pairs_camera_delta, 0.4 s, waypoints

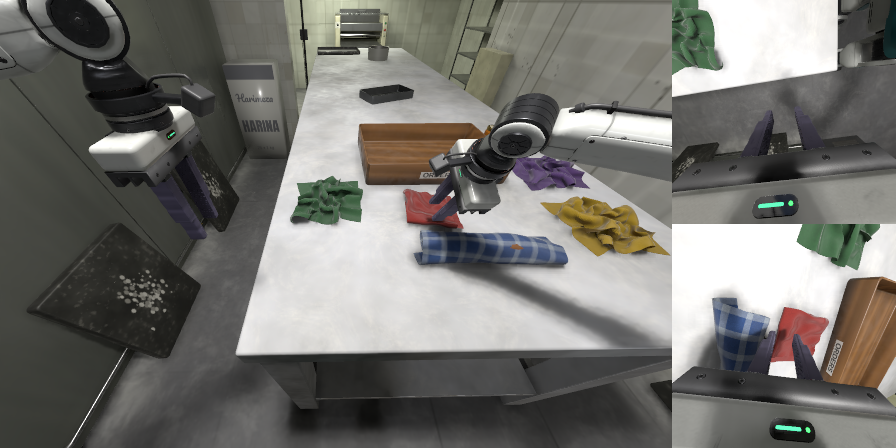R 242 -37 535, 0 35 94, -1 -94 35, 32. L -230 -4 387, 0 71 71, 1 71 -71, 40. Base. Head 0 45. Camera 431, 0 -71 -71

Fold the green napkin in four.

R: position x=-11 y=-11 z=-16 rotation rx=-2.8 ry=+0.1 rz=-0.1 grip=+4 | L: position x=+0 y=+0 z=+0 | base forward=+0 left=+0 turn_left=+0.0 | head pan=-0.1 tilt=+0.0
